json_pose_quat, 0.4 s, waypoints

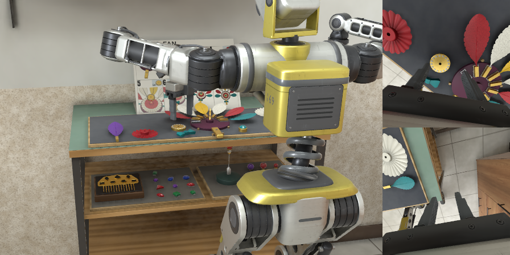R 413 -355 163, 0 0 -100, 0 -100 0, 38. L 440 200 64, 1 0 -100, 56 -83 1, 70. Base. Camera -1064 510 561, 92 -21 -34, -22 -98 1
{"right": {"position": [0.413, -0.355, 0.163], "rotation": [0.000, -1.000, 0.000, 0.000], "gripper": 0.038}, "left": {"position": [0.440, 0.200, 0.064], "rotation": [0.002, 0.956, 0.295, 0.002], "gripper": 0.070}, "base": [0.000, 0.000, 0.000]}

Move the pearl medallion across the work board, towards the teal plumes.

{"left": {"position": [0.431, 0.212, 0.062], "rotation": [0.003, 0.969, 0.249, 0.002]}}
